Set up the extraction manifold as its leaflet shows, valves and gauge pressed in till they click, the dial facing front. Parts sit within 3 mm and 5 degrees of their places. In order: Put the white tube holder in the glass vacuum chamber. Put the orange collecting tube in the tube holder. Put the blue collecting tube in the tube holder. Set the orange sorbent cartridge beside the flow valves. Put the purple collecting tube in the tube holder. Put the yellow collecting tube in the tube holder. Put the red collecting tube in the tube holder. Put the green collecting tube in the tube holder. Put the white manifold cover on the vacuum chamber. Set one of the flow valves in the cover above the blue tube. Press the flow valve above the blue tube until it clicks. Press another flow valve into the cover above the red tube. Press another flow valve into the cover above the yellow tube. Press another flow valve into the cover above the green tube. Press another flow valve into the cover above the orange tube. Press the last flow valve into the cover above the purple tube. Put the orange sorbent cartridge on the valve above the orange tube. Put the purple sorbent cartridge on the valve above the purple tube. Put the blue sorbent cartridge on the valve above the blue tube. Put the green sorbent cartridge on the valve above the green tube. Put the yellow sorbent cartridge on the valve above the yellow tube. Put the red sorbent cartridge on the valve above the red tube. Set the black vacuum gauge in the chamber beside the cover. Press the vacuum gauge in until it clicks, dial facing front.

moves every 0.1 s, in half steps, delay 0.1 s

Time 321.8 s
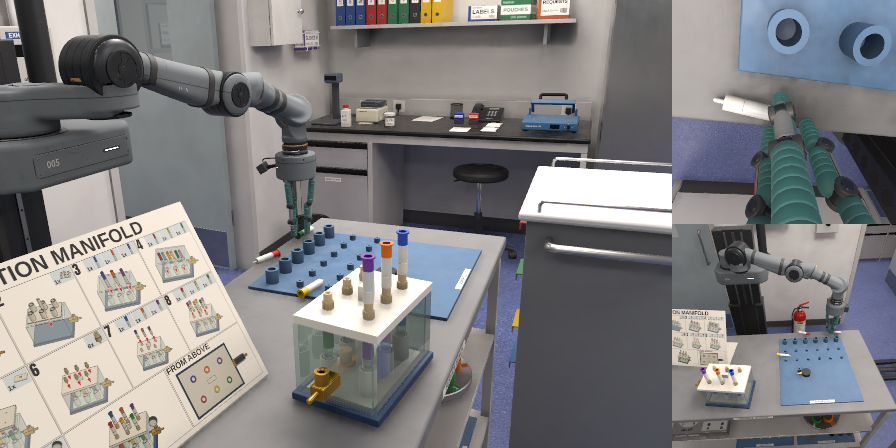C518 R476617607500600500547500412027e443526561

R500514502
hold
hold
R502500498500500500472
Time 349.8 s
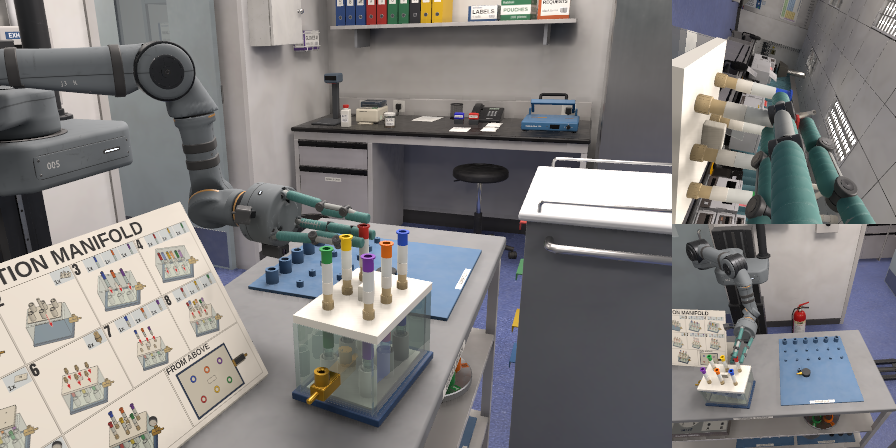C518 R508569460586503449545448573027e432509492

R464468522
R472462514
R488474506
hold
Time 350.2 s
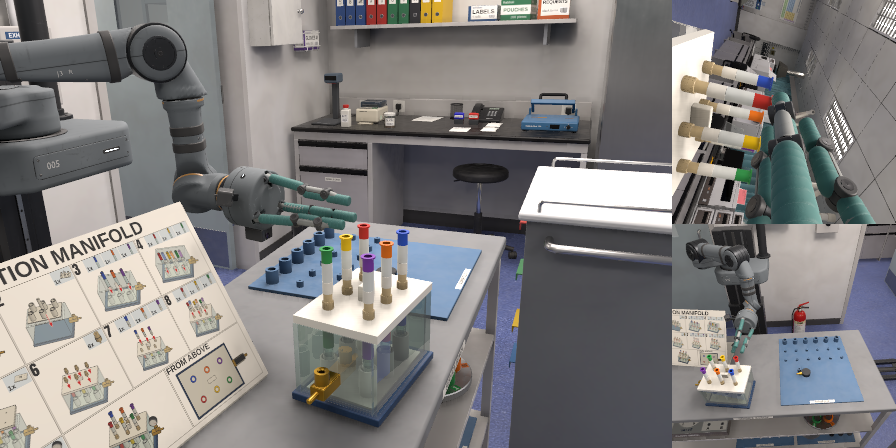C518 R501563464586503450545448573027e428502496

R502500500
hold
hold
hold
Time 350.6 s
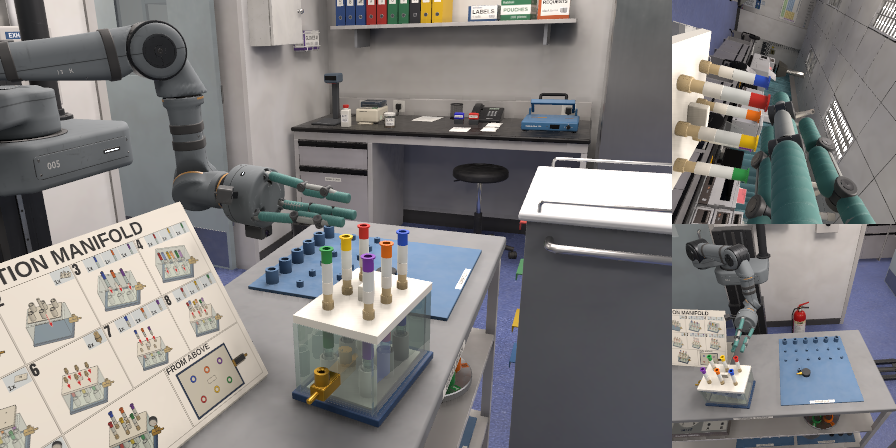C518 R501562464586503449545448573027e428501497

B500504500
B500515500
R500500502 B499531500
B499544500
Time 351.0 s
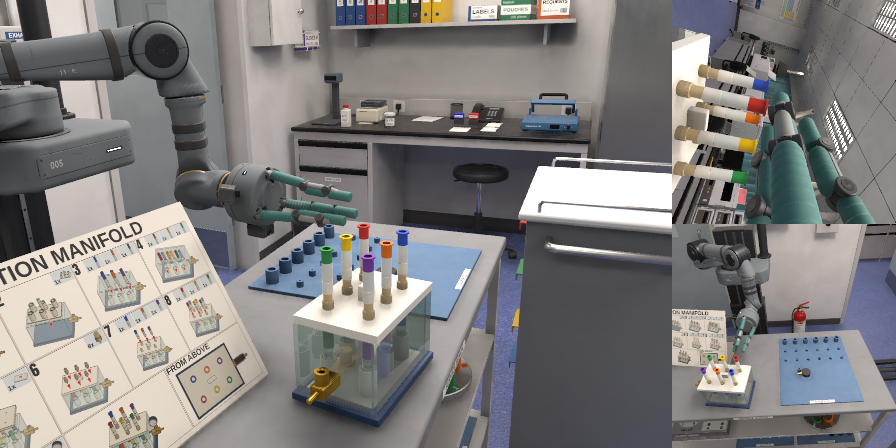C518 R503562467586503449545448573027e429501499

B500553500
B499555500
B499551500
B500542499
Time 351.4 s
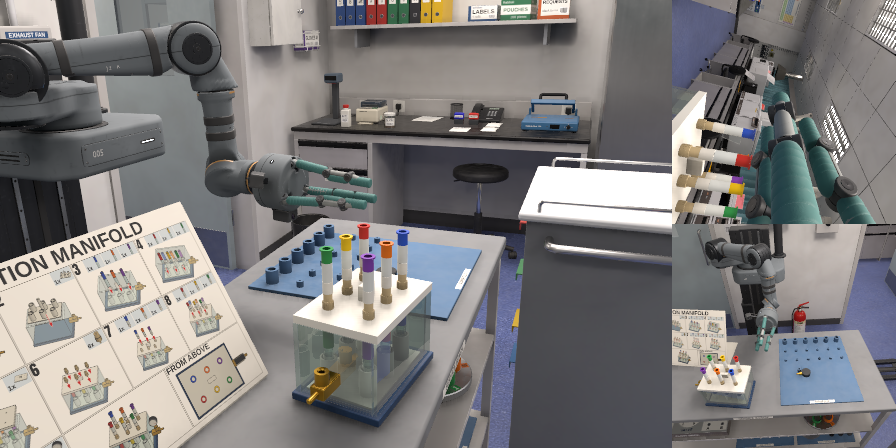C518 R511562487586503450545448573027e437501519

B499529499
B499513500
hold
hold
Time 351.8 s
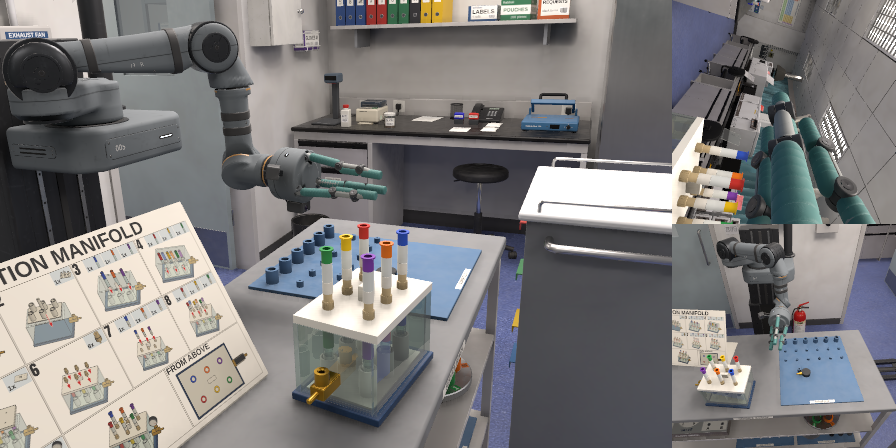C518 R516562500586503449545449573027e442501532

hold
hold
hold
hold
